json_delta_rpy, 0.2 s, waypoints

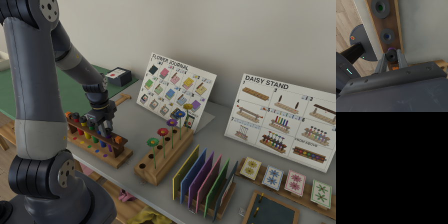R 366 143 135, 1 0 -100, 100 8 1, 30. Base. Camera -59 -439 727, 67 44 -60, 54 -84 -2

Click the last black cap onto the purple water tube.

{"arm": {"position": {"x": -2.3, "y": -1.0, "z": -11.3}, "rotation": {"roll": -0.2, "pitch": 0.7, "yaw": 0.0}, "grip": 0.19}, "base": {"forward": 0.0, "left": -0.1, "turn_left": 0.0}}
